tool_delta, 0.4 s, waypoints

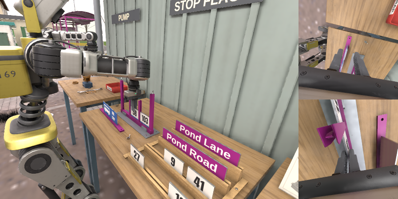R -85 400 905, 0 100 0, -80 0 -60, 8. L -373 191 1087, 0 100 0, 80 0 60, 30. Base. Camera 493, 1 35 94, 100 -3 0

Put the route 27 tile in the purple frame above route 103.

R500499498500500500522 L500500500
